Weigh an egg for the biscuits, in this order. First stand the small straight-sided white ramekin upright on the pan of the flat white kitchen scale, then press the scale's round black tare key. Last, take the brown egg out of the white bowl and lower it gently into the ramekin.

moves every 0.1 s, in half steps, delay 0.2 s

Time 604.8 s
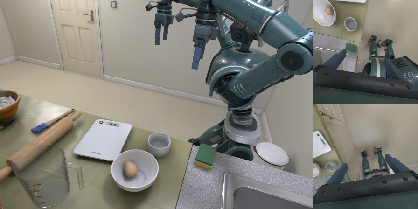C532 R510559491499600499534501594110e572520532 L541555415499600500532500595110e588527363

hold
L497508498500498500500e492506491
L492518494500492500500e479518482
L482540484500484500500e476526475
L471564476500476500500e483530472
L463582470500468500500e490530473
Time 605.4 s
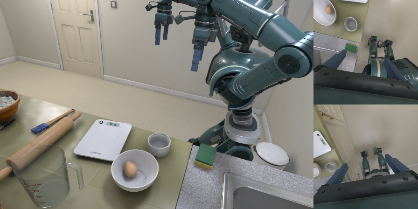C532 R510559492499600499534501594110e572520532 L539560413500600500527500596110e585530360

L460590467500464500500e491532476
L458594466500462500500e491530478
L456596465500462500500e490526483
L456594465500464500500e490518487
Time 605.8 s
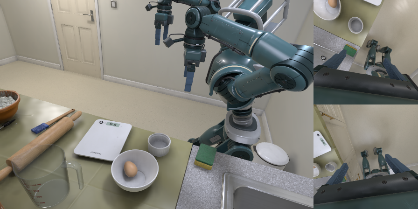C532 R510559492499600499534501594110e572520532 L531578406500600500502500600110e583537354

L456594465499464502500
L456594465499462502500
L456594465500462500500
L458590466500464500500e471504498
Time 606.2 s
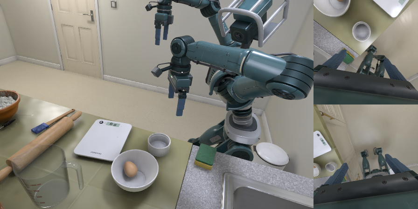C532 R510559491499600499534501594110e572520532 L521598399500600500475500597110e580540352

L460586467500466500500
L469566474499472502500
L478546483499480502500
L487524490
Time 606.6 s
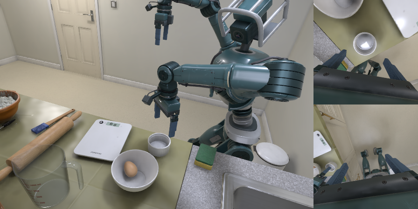C532 R510559491499600499534501594110e572520532 L514616392501600500453500588110e573542351

L495508496500496500500
hold
hold
L500502500
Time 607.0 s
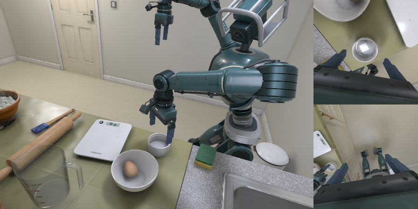C532 R510559491499600499534501594110e572520532 L512619391500600500448500585110e571543351

L500510497
L501524496
L499542494
L500556497502500501500
L500554500
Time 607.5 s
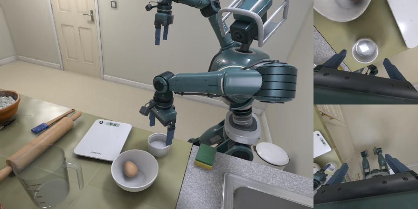C532 R510559491499600499534501594110e572520532 L512622390500600500448500586110e570544350

L500544500500500500490
L500530500500500500500
L500518500
L500508500
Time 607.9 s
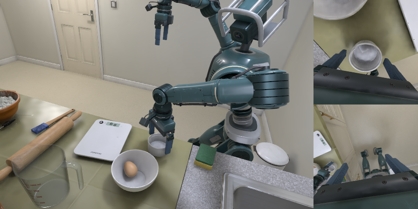C532 R510559491499600499534501594110e572520532 L512633390500600500448500586102e566547349

hold
hold
L500498500500500500482
hold
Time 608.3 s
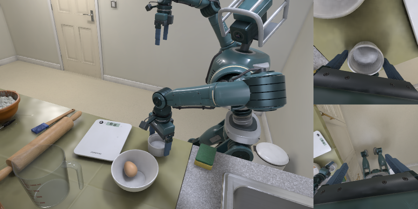C532 R510559491499600499534501594110e572520532 L512634389500600500448500586100e566548349

hold
L500500500
hold
hold
hold
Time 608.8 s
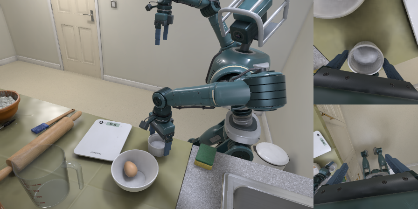C532 R510559491499600499534501594110e572520532 L512634389500600500448500586090e566547349

hold
L500500500500500500492
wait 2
L500488500
L498470499500496500500
L492448501500490500500
L480434500500484500500e508480509
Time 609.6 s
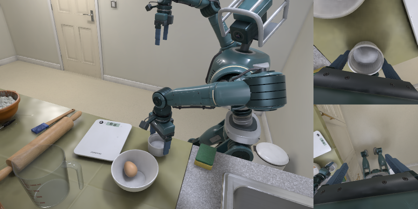C532 R510559491499600499534501594110e572520532 L512633389500600500448500585089e567547350

L453444502500478500500
L429466504500476500500
L408486506500476500500e424528508
L398494506500478500500e417522517
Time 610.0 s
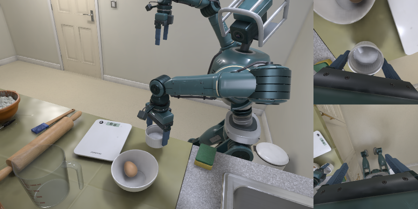C532 R510559492499600499534501594110e572520532 L505621390500600500438500578089e563546351

L394498505500476500500e413508532
L392498504499476502500e417492547
L389500504499476502500e417484560
L390498507500476503500e418486569
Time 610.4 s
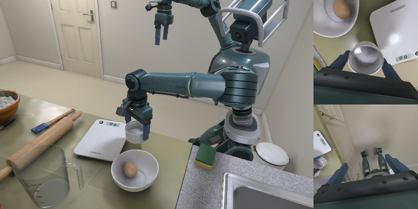C532 R510559491499600499534501594110e572520532 L484620391501600500425501566089e545548357

L397502507500478503500
L411508505499480502500
L438516503499488502500
L469522502
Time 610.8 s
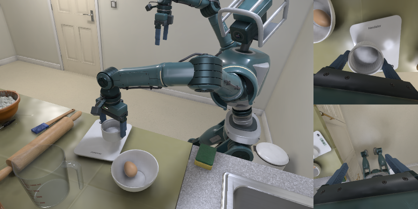C532 R510559492499600499534501594110e572520532 L462620393501600500415500553089e529547371

L490518500
hold
hold
hold
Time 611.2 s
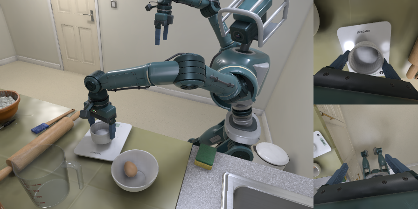C532 R510559491499600499534501594110e572520532 L456624393500600500414500550089e526549374

L500508500
L500518500
L500522500
L500520500
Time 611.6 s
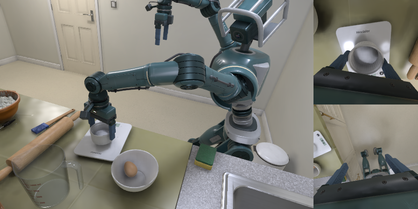C532 R510559491499600499534501594110e572520532 L456626393500600500414500551089e525549374

L500514500
L500510500
hold
hold
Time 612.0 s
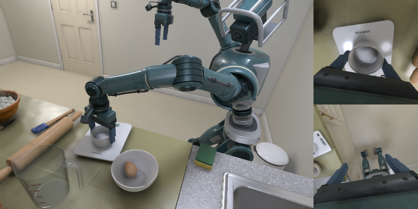C532 R510559491499600499534501594110e572520532 L456629393499600500414500551089e525550374

hold
L500506500501498498515
hold
hold
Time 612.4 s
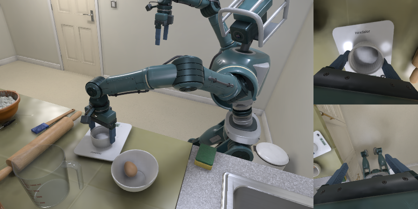C532 R510559491499600499534501594110e572520532 L456629393499600500414499550091e525551374

hold
L501492498
L501484498
L500466500498496499500
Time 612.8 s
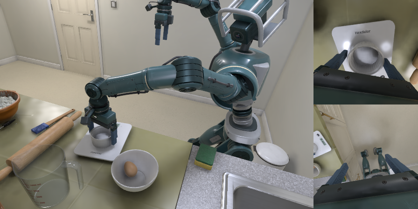C532 R510559492499600499534501594110e572520532 L456629393500600501413500550104e525551374

L499446504498488499500
L495442516500480500460
L490454533500476500460
L483474552500474500460
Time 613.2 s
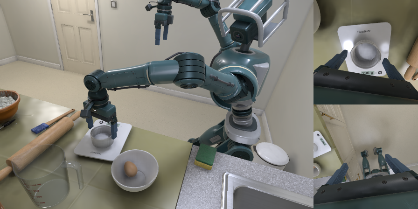C532 R510559491499600499534501594110e572520532 L456620394500600500410500543104e526547375

L476490575500472500460
L474502588500472500460e464502558
L473504590500472500460e462510557
L476514575500474500460e467518548
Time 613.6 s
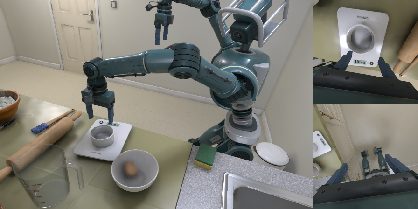C532 R510559491499600499534501594110e572520532 L451617409500600500403500524068e521545385

L483528555500482500460e474524531
L490536533500490500460e482526514
L495532514500496500460
L498522503
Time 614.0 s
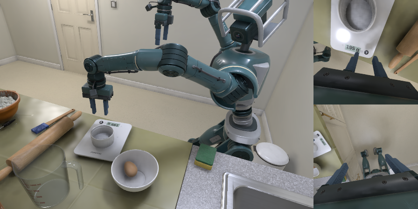C532 R510559492499600499534501594110e572520532 L448621421500600500401500511032e515549393

L500510500
hold
hold
hold
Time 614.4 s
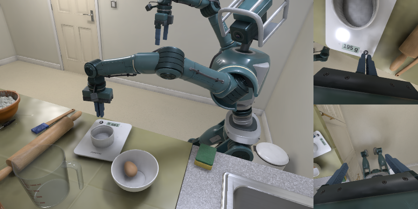C532 R510559492499600499534501594110e572520532 L447624422500600500401500510000e514550393

L500512500
L500524503
L500534503
L499538504
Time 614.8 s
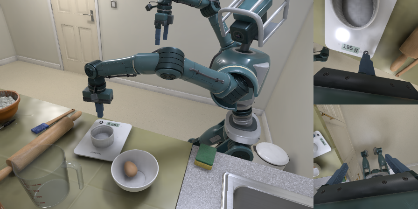C532 R510559491499600499534501594110e572520532 L447628422500600500401500510000e514551393

L499532502
L499524502
L500516500
L500514500
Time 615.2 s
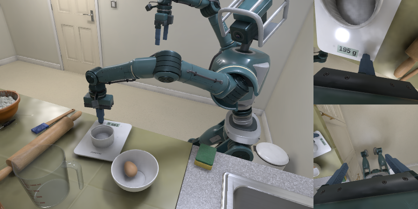C532 R510559491499600499534501594110e572520532 L447633423500600500401500510000e512554394

L500512500
hold
hold
L500498500
L500482500500498500500
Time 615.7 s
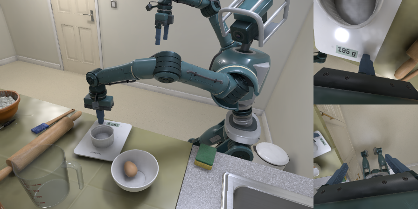C532 R511559491499600499534501594110e572520532 L447634423500600500401500510000e512554394

L501450498500490500500
L506422492502480501540
L515416476502474501540
L526430455501470498540
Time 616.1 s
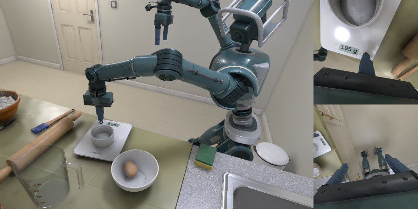C532 R510559492499600499534501594110e572520532 L448625422499600500400499503001e514550393

L542456431501468498540
L551480416500470500534
L559494409500470500500
L559498409500472500500
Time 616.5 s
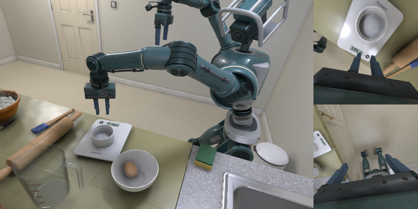C532 R510559491499600499534501594110e572520532 L457614406499600501402499478041e524543381

L557500408500472500500
L558500406500472497500e565520424
L557500408500474497500e566526429
L555502406498474499500
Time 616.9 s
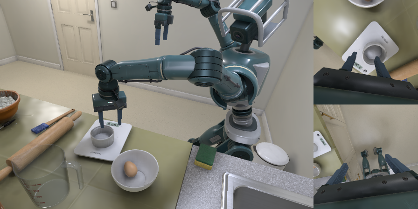C532 R510559491499600499534501594110e572520532 L468614389499600501408499461053e538544365

L555502407500472500500
L557504408498472499500
L553510413498474499500e564510468
L547514420498476499500e555492484
